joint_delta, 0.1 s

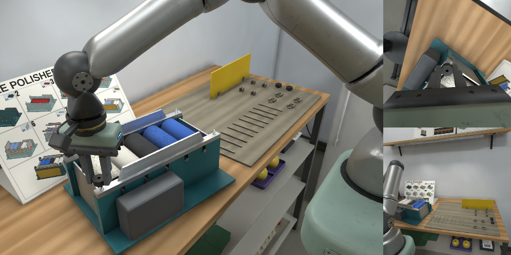R joints -10 51 48 85 -40 63 -54, 496 376 983, 0 0 -100, 86 51 0, 25. Torso joints 574. Base. Camera 36 661 1408, 53 -68 -52, -79 -61 0

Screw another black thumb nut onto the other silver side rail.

R498505496502496493502490
